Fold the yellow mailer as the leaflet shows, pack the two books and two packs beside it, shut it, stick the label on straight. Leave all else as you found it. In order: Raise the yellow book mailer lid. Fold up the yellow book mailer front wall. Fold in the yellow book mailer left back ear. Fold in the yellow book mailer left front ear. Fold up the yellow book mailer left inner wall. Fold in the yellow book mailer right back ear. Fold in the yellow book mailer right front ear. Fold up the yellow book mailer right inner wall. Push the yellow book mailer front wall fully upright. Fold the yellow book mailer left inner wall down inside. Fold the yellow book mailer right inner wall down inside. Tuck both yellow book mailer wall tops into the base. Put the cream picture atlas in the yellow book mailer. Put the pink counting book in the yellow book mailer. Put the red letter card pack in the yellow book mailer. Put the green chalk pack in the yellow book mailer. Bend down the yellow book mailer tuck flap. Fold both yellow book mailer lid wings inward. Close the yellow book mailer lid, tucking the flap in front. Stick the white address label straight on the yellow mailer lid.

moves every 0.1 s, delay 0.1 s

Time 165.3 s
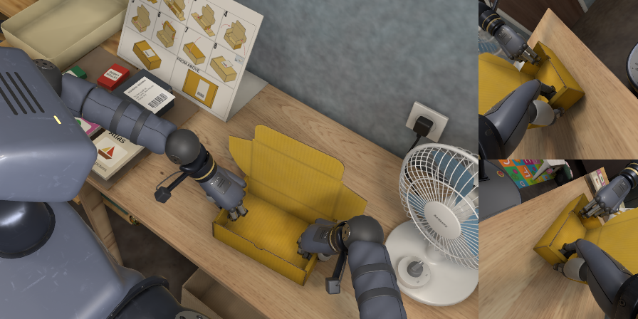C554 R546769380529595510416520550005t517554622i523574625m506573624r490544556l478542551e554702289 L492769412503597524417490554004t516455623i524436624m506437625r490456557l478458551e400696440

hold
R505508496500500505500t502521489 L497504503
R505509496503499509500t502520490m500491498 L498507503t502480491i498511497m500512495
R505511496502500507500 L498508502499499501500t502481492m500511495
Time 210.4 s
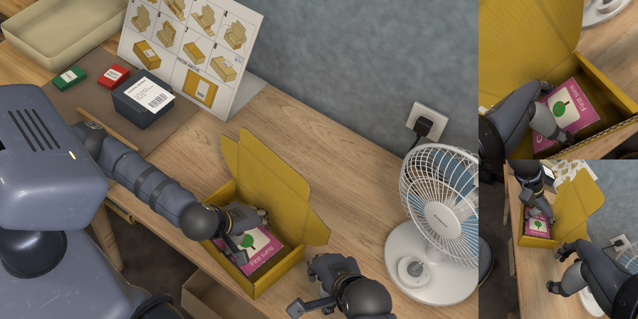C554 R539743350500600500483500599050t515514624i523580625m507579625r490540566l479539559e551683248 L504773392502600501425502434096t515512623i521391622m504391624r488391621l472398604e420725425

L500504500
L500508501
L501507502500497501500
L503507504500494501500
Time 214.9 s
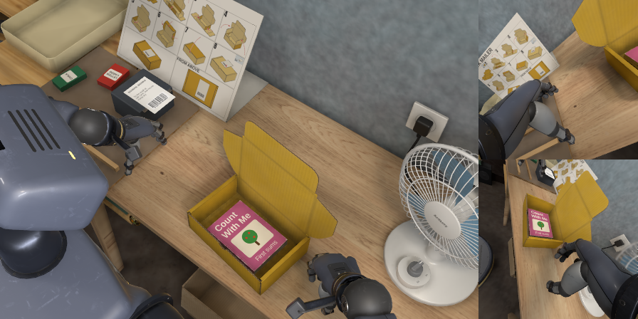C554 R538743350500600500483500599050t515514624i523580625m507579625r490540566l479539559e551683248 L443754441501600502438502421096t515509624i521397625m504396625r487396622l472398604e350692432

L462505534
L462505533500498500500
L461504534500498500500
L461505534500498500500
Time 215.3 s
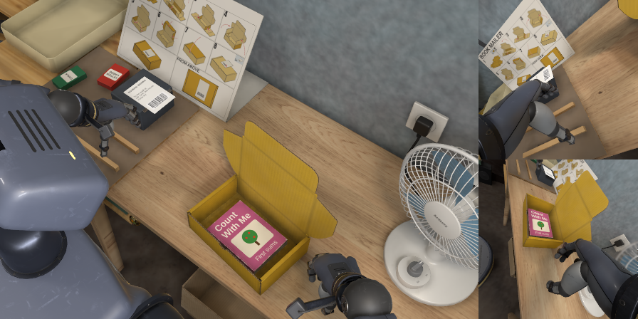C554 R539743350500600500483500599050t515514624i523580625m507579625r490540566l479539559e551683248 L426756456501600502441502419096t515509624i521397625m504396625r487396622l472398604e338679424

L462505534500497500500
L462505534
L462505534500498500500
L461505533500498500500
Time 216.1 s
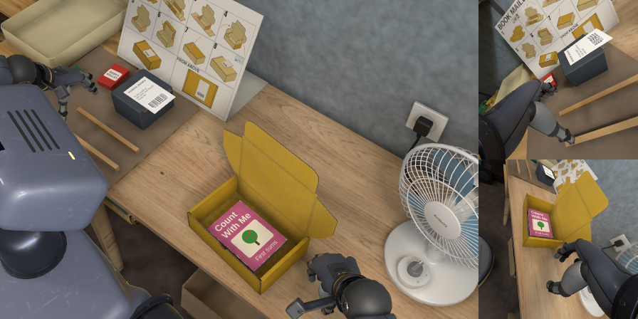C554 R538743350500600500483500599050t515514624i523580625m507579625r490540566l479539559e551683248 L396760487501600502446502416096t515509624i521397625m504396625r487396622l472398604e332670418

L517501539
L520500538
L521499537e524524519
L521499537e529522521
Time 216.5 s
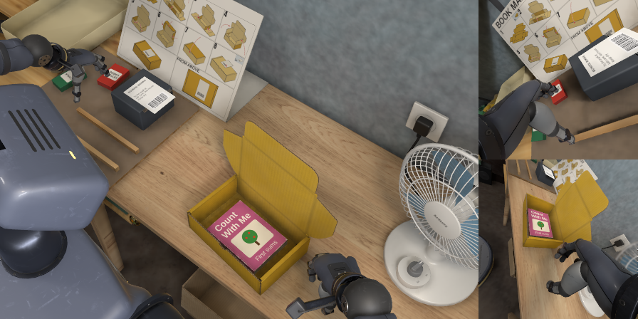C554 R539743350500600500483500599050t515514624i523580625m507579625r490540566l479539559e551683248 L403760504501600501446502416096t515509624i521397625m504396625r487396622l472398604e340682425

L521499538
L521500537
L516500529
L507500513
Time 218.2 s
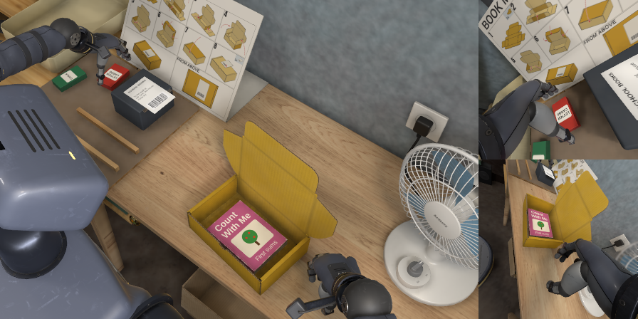C554 R539743350500600500483500599050t515514624i523580625m507579625r490540566l479539559e551683248 L414766522501600502447502415096t515509624i521397625m504396625r487396622l472398604e360696436

L500514500
L500504500
hold
hold
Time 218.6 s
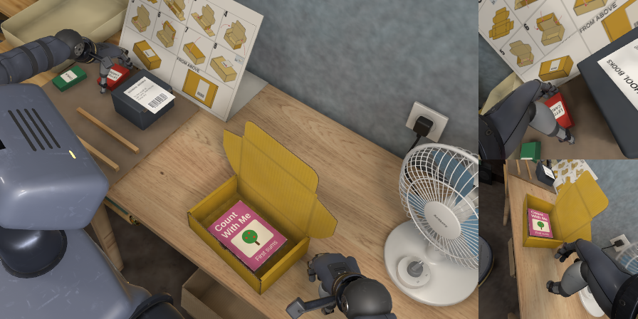C554 R539743350500600500483500599050t515514624i523580625m507579625r490540566l479539559e551683248 L414773522501600502447502415096t515509624i521397625m504396625r487396622l472398604e362699436

hold
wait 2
L500499499
hold
hold
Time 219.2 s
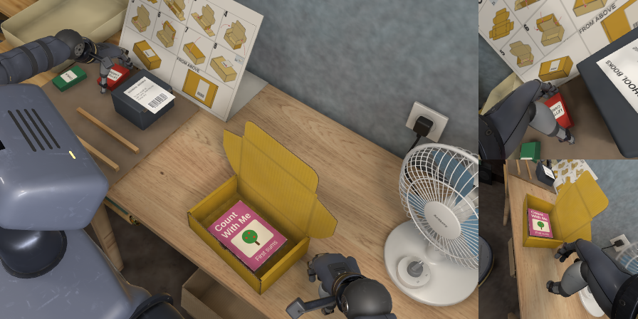C554 R539743350500600500483500599050t515514624i523580625m507579625r490540566l479539559e551683248 L414772522501600502447502415096t515509624i521397625m504396625r487396622l472398604e362699436

hold
Lt500490500i500511500m500509500r500508500l501507503
Lt500486500i500514500m500513500r500512500l501510505
Lt500488500i500512500m500513500r500511500l500511504
Lt500496500i500501500m500512500r500512500
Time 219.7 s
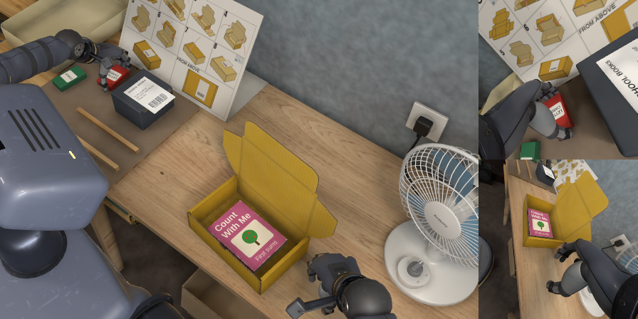C554 R539743350500600500483500599050t515514624i523580625m507579625r490540566l479539559e551683248 L414772522501600502447502415077t515500624i521408625m504407625r487406622l473408608e362699436

Lt500494501i500504501m500499500r500506500
Lt499485501i500507501m500499500r501500500
Lt499477500i500509500m501500500r501500500
Lt499478500i500510500m500504500r501501500
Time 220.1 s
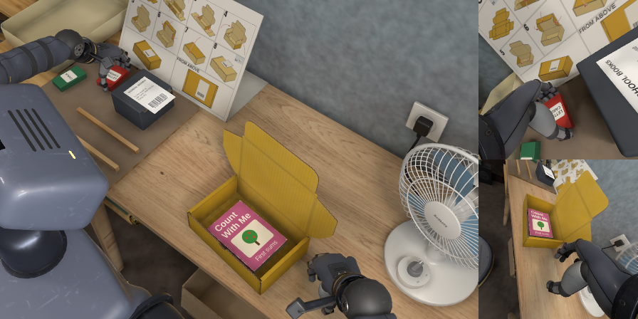C554 R539743350500600500483500599050t515514624i523580625m507579625r490540566l479539559e551683248 L414772522501600502447502415076t515499624i521409625m504408625r487408622l472412609e362699436

Lt500480500i500511500m500505500r500502500
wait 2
L499484499
L497471494
L488474479
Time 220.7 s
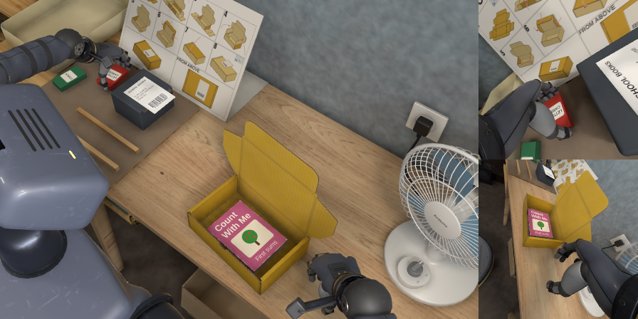C554 R539743350500600500483500599050t515514624i523580625m507579625r490540566l479539559e551683248 L414770522501600502447502415075t515498624i521409625m504408625r487407622l472412609e360698436

L479485462
L474492454
L474495452
L475496451
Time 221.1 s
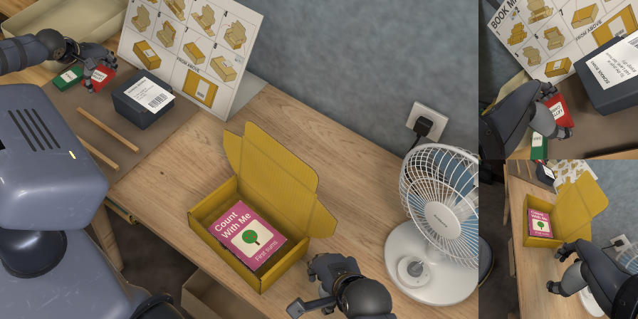C554 R538743350500600500483500598050t515514624i523580625m507579625r490540566l479539559e551683248 L406762508501600503447503415075t515498624i521409625m504408625r487407622l472412609e345687429

L478495451
L492495451499501500500
L509496452
L525496456499502500500
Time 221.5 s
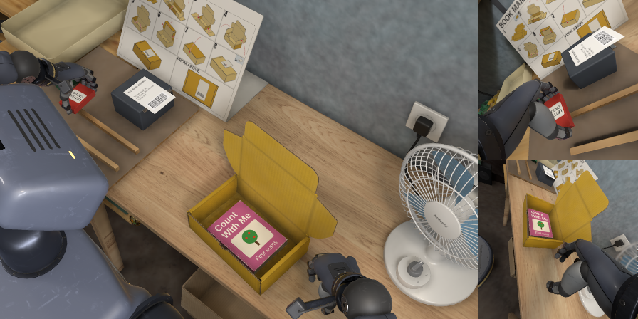C554 R538743350500600500483500599050t515514624i523580625m507579625r490540566l479539559e551683248 L398759487501600503447503415075t515498624i521409625m504408625r487407622l472412609e333671419

L536496461499502500500
L540496463499502500500
L541496464500502500500
L541496464500503500500
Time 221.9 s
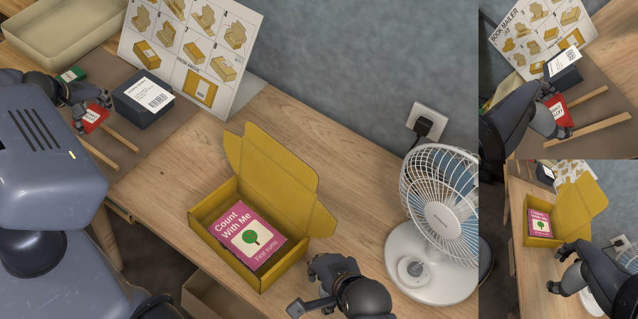C554 R539743350500600500483500599050t515514624i523580625m507579625r490540566l479539559e551683248 L412758469501600502445502417075t515498624i521409625m504408625r487407622l472412609e333671419

L540496464
L540496464500502500500
L541495464500503500500e522526518
L541495464t501480500i499512501
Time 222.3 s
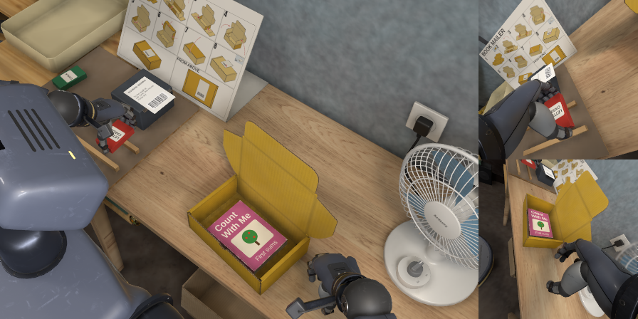C554 R539743350500600500483500599050t515514624i523580625m507579625r490540566l479539559e551683248 L429756453501600502442503418075t515498624i521409625m504408625r487407622l472412609e338681424

L541495464500502500500
L540497463499503500500
L540496464
L540495464500502500500e550533515
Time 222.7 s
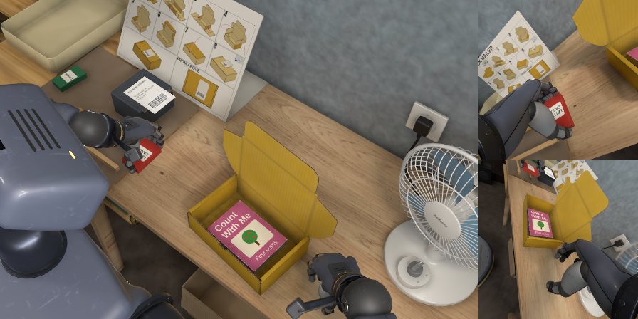C554 R539743350500600500483500599050t515514624i523580625m507579625r490540566l479539559e551683248 L447754437501600502439502421075t516498624i521408626m504408625r487407622l472412609e352695432

L540495464500502500500e556531512
L540495464500503500500e558530507
L540496464e561527503
L541496464500502500500e563523499
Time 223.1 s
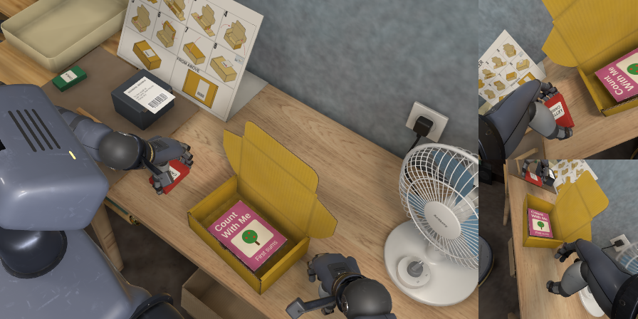C554 R539743350500600500483500599050t515514624i523580625m507579625r490540566l479539559e551683248 L465752421501600502437502423075t516498624i521408626m504408625r487407622l472412609e376709437

L541496464500503500500e563520493
L541497465e561517489
L542498466500502500500e559513485
L543500467500502500500e556509482
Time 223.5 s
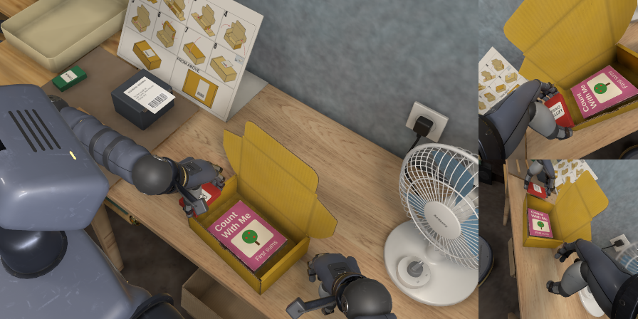C554 R539743350500600500483500599050t515514624i523580625m507579625r490540566l479539559e551683248 L483750405501600502434502425075t516498624i521408626m504408625r487407622l472412609e403718435

L544501468500502500500e553506479
L544501469500502500500e549504477
L543502471500502499500e543502476
L536510481500502499500e529502481
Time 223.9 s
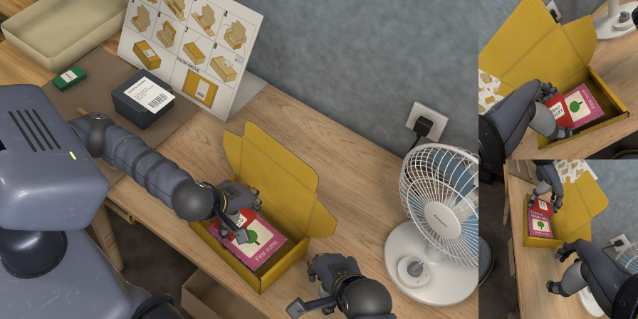C554 R539743350500600500483500599050t515514624i523580625m507579625r490540566l479539559e551683248 L502751391501600502432502426075t516498624i521408626m504408625r487407622l472412609e427721426

L526516492e516503487
L513512499
L504504501
hold
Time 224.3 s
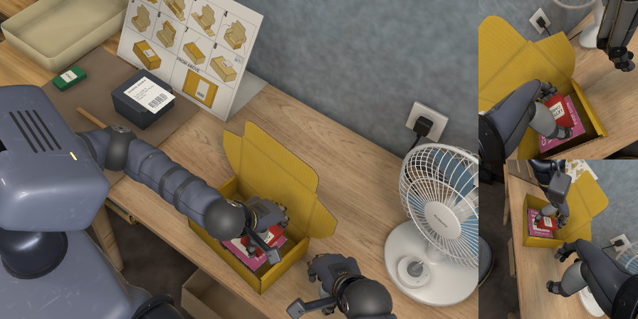C554 R539743350500600500483500599050t515514624i523580625m507579625r490540566l479539559e551683248 L515756385501600502431502428075t516498624i521408626m504408625r487407622l472412609e437722419

hold
L498510501500502500500
L498521503500505500500
L498524503
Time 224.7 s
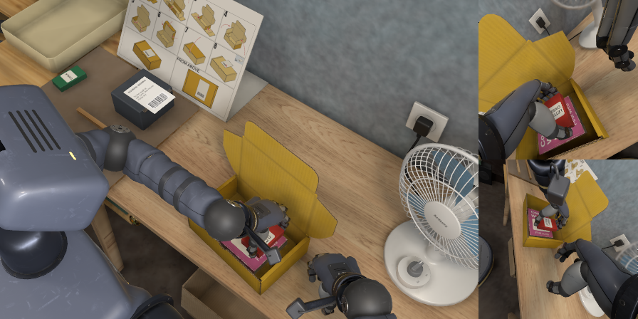C554 R539743350500600500483500599050t515514624i523580625m507579625r490540566l479539559e551683248 L515757385501600502430502429075t516498624i521408626m504408625r487407622l472412609e436722419

L499521501
L500516500
L500511500
hold
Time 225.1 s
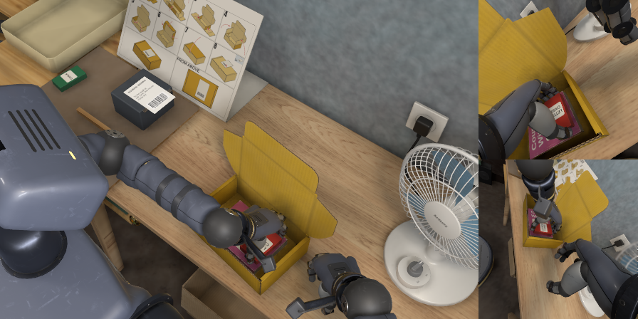C554 R539743350500600500483500599050t515514624i523580625m507579625r490540566l479539559e551683248 L514767386501600501428502431075t516498624i521408626m504408625r487407622l472412609e432726419

L499501500
hold
hold
L500500500t500486500i500509500m500504500
Lt500495500i500503500m500501500r500501500
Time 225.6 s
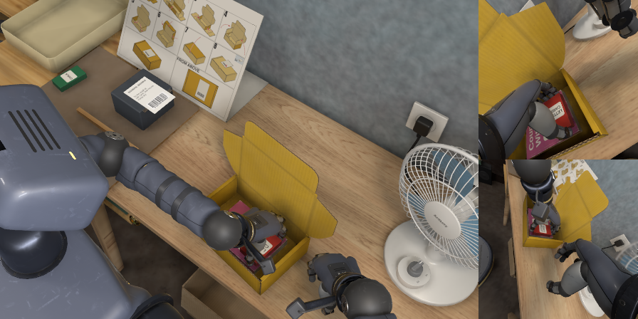C554 R539743350500600500483500599050t515514624i523580625m507579625r490540566l479539559e551683248 L514768386501600501428502431075t516498624i521408626m504408625r487407622l472412609e432726419

Lt500501500i500499500m500499500r500499500l500499500
Lt500502500i500498500m500498500r500497500
Lt500503500i500497500m500496500r500496500
Lt500503500i500496500m500495500r500495500l500496499
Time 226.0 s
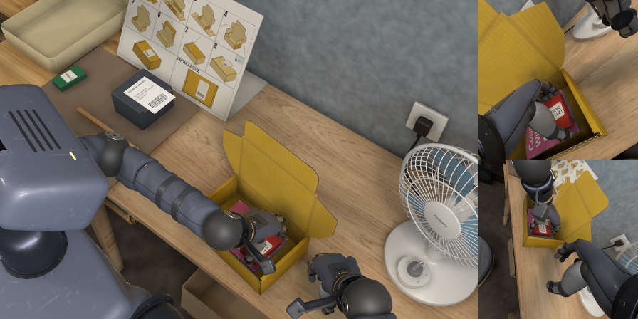C554 R539743350500600500483500599050t515514624i523580625m507579625r490540566l479539559e551683248 L514768386501600501428502431079t516501624i521407625m504406625r487406622l472411609e432726419

Lt500510499i500492500m500489500r500492500l500485493
Lt500509499i500493500r500493500
Li500494499r500493500l500492496
Li500497499l499495498
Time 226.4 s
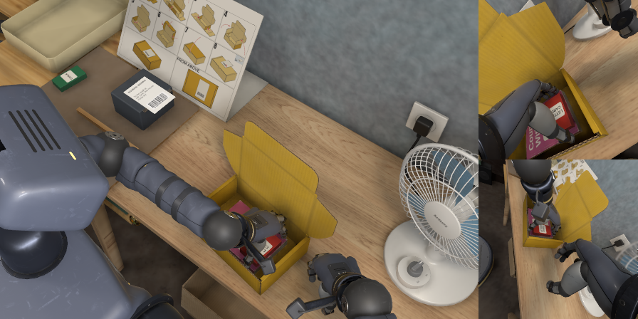C554 R539743350500600500483500599050t515514624i523580625m507579625r490540566l479539559e551683248 L514768386501600501428502431096t515510623i521398625m504396625r487397622l473400605e432726419

hold
Ll500498499
hold
hold
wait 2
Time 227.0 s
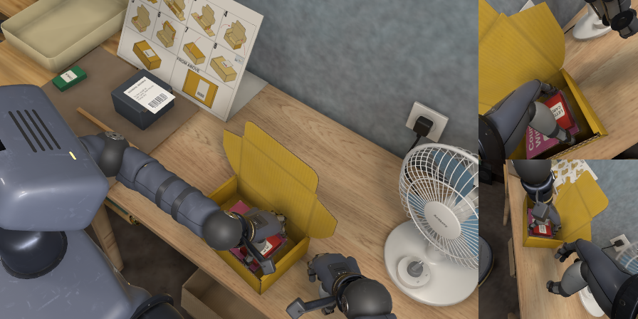C554 R539743350500600500483500599050t515514624i523580625m507579625r490540566l479539559e551683248 L514768386501600501428502431096t515512623i521397625m504394625r487393622l472396602e432726419

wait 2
L500496500e502496502
L499480499e505491505
L496464499e507488507
L486462500e500489510
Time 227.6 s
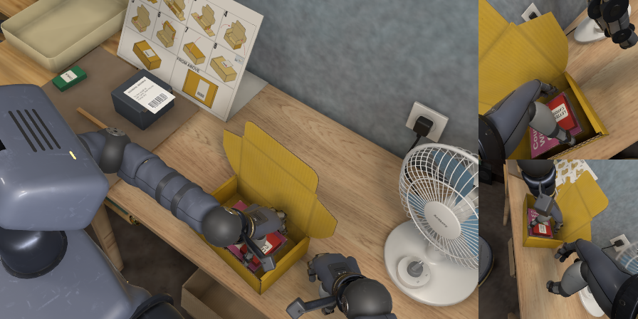C554 R539743350500600500483500599050t515514624i523580625m507579625r490540566l479539559e551683248 L514762386502600501428502431096t515512623i521397625m504394625r487393622l472396602e433724420

L474470504e490492513
L465482516e473494519
L459492528e458495524
L457497533e450494524
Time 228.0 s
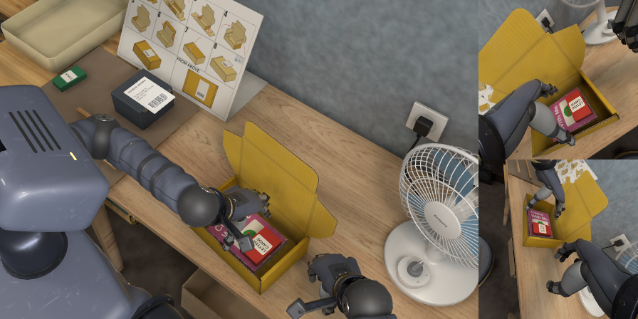C554 R539743350500600500483500599050t515514624i523580625m507579625r490540566l479539559e551683248 L502751391502600502428502431096t515512623i521397625m504394625r487393622l472396602e428721426

L458498534e446491522
L460498535e444487519
L461499537e441484515
L462499538e440480511
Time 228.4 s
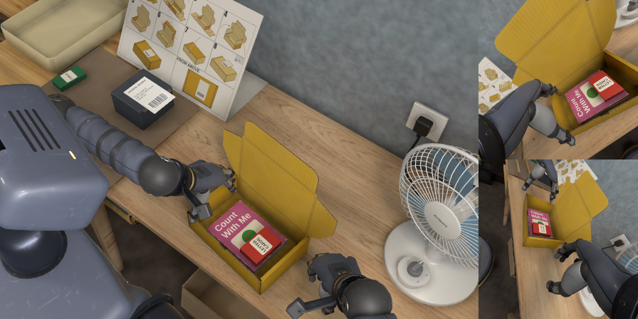C554 R539743350500600500483500599050t515514624i523580625m507579625r490540566l479539559e551683248 L484750406502600502428502431096t515512623i521397625m504394625r487393622l472396602e404717436

L463500539e440477507
L464500540e441475502
L464500540e443472497
L464500540e446470492
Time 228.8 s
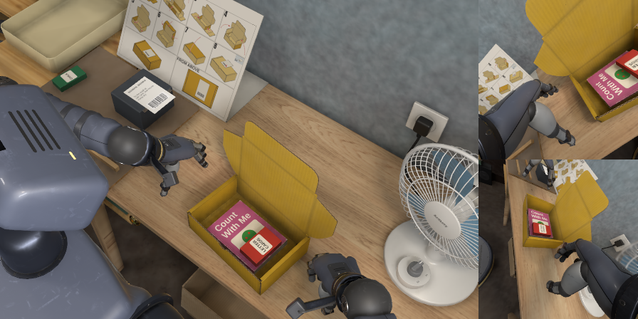C554 R539743350500600500483500599050t515514624i523580625m507579625r490540566l479539559e551683248 L467750424502600502428502431096t515512623i521397625m504394625r487393622l472396602e377707439

L464500540e450468489
L464500541
L464500541
L464500540
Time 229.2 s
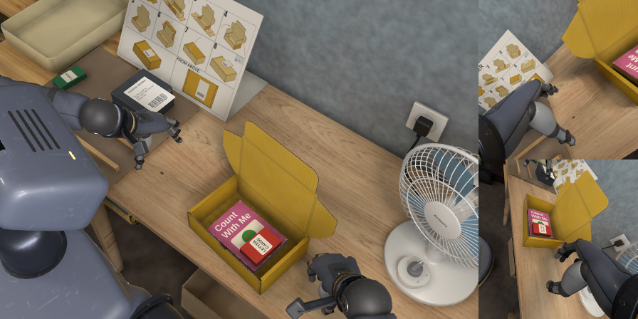C554 R539743350500600500483500599050t515514624i523580625m507579625r490540566l479539559e551683248 L451750441501600502428502431096t515512623i521397625m504394625r487393622l472396602e355693434

L464499540
L464499540
L465500540
L465500541
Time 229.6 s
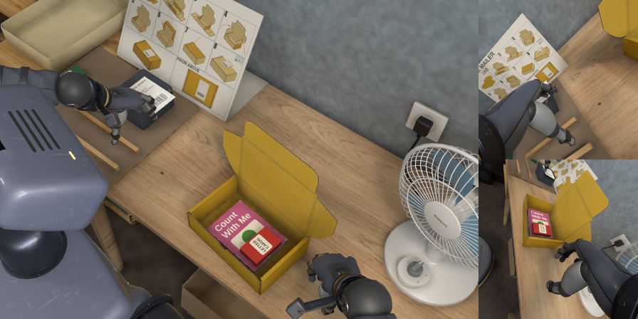C554 R539743350500600500483500599050t515514624i523580625m507579625r490540566l479539559e551683248 L436750459501600501428502431096t515512623i521397625m504394625r487393622l472396602e342682427

L464500541
L464500540500499500500
L464500540
L464500540
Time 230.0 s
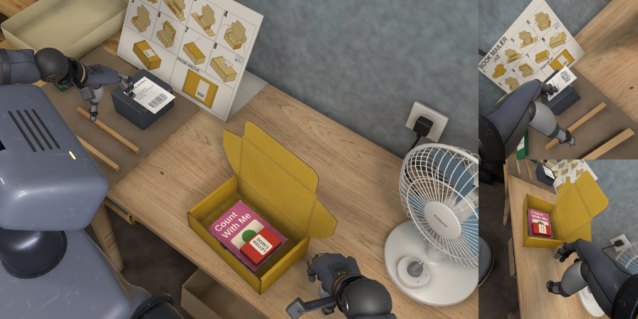C554 R539743350500600500483500599050t515514624i523580625m507579625r490540566l479539559e551683248 L420750477502600501428502430096t515512623i521397625m504394625r487393622l472396602e336676422

L464500540
L464500540
L465500540
L465500540
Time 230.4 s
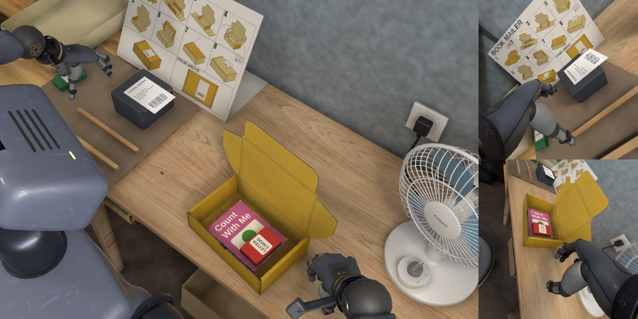C554 R539743350500600500483500599050t515514624i523580625m507579625r490540566l479539559e551683248 L404750495502600501428502430096t515512623i521397625m504394625r487393622l472396602e336675422

L465500540
L465502539
L467508536
L474520528
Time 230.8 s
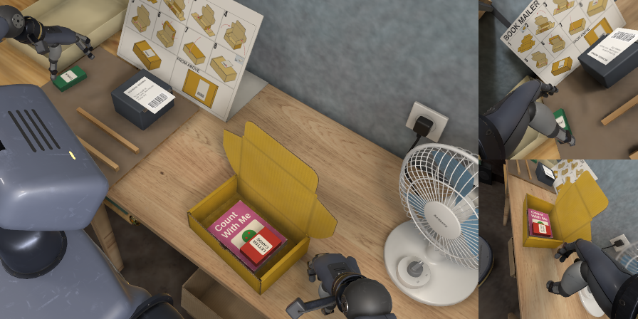C554 R539743350500600500483500599050t515514624i523580625m507579625r490540566l479539559e551683248 L389750513502600501428502430096t515512623i521397625m504394625r487393622l472396602e340680426

L482530519e519518512
L491522510
L497507503
hold
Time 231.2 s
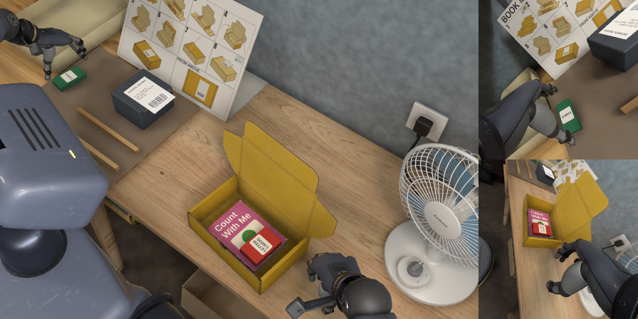C554 R539743350500600500483500599050t515514624i523580625m507579625r490540566l479539559e551683248 L382760520502600501428502430096t515512623i521397625m504394625r487393622l472396602e348687431

hold
L501509499
L501518500
L501521500
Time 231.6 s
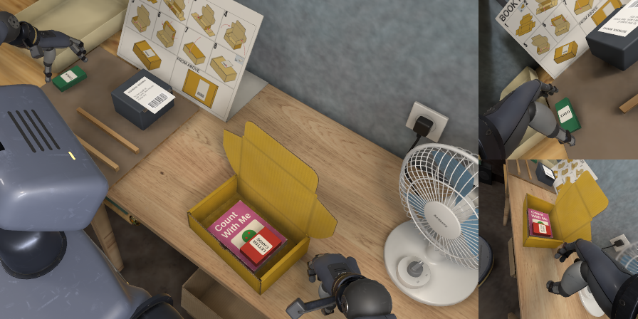C554 R539743350500600500483500599050t515514624i523580625m507579625r490540566l479539559e551683248 L382762519501600501428502430096t515512623i521397625m504394625r487393622l472396602e348688431

L500519499
L500518499
L500516500
L501510500
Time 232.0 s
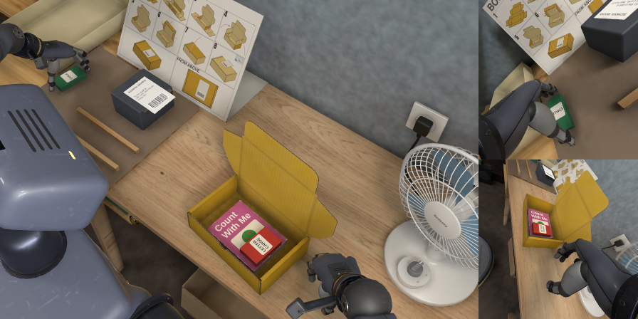C554 R539743350500600500483500599050t515514624i523580625m507579625r490540566l479539559e551683248 L382771519502600501428502430096t515512623i521397625m504394625r487393622l472396602e351693432

hold
hold
hold
hold
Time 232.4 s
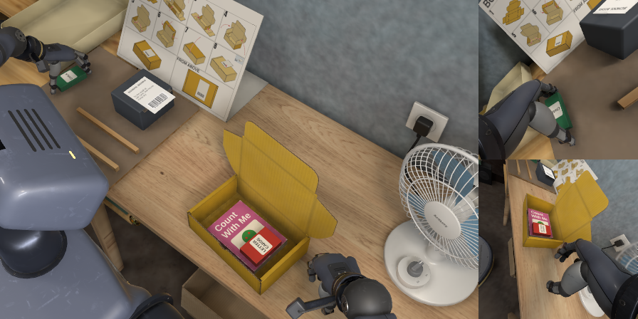C554 R539743350500600500483500599050t515514624i523580625m507579625r490540566l479539559e551683248 L382772519501600502428502430096t515512623i521397625m504394625r487393622l472396602e352694432

Lt500491501i500503500m500504500r501504500l500503502
Lt500484501i500511500m500512500r501512500l500509505
Lt499485501m500512500r500512500
Li500494498m500512500r500511500l500509504
Lt500495501i500498500m501500500r500499500l500503501
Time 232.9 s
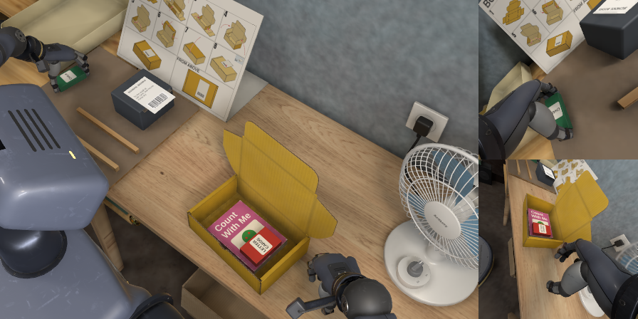C554 R539743350500600500483500599050t515514624i523580625m507579625r490540566l479539559e551683248 L382772519501600502428502430082t515501624i521405626m504404625r488404622l472403606e352694432

Lt500488501i500504501m501501500r500501500
Lt500480501i500511502m500503500
Lt499480500i500509501m500506500
Lm500507500r500504501
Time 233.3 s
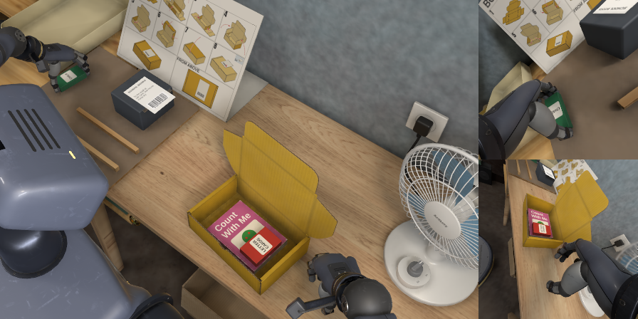C554 R539743350500600500483500599050t515514624i523580625m507579625r490540566l479539559e551683248 L382772519501600502428502430081t516499625i521403626m504403625r487403621l472407607e352694432

hold
hold
L500485500r501503500
L500470499
L503459496
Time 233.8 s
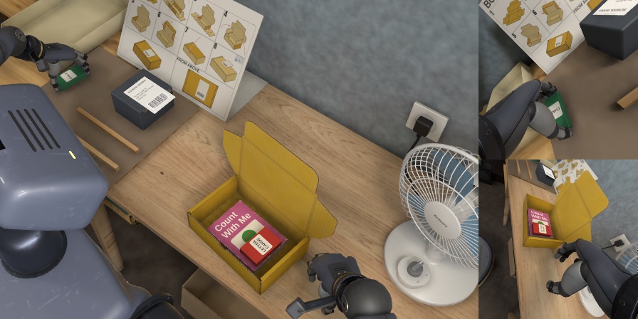C554 R539743350500600500483500599050t515514624i523580625m507579625r490540566l479539559e551683248 L383770519501600501428502430080t516499625i521404626m504403625r488403622l472406607e351693432

L508456491
L517463481
L526475471
L531488465
